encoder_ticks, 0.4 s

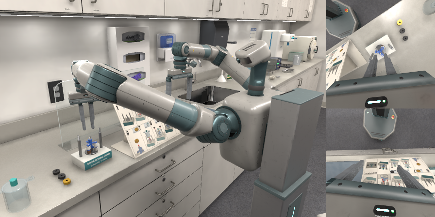R joints 116 6 -79 101 -62 98 -81, 435 79 235, 0 0 -100, 0 100 0, 128. L joints -22 122 22 93 119 -86 2, 524 546 177, -1 0 -100, 20 98 -1, 25. Torso joints 636. Base. Camera -455 901 615, 73 -59 -34, -63 -78 0
3364,2120,1154,3195,1342,3163,1127,128,1795,3433,2300,3103,3404,1073,2073,25,636,0,0,2048

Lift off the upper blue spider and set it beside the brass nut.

3364,2120,1153,3195,1342,3164,1127,128,1787,3418,2289,3131,3382,1103,2089,25,636,0,0,2048
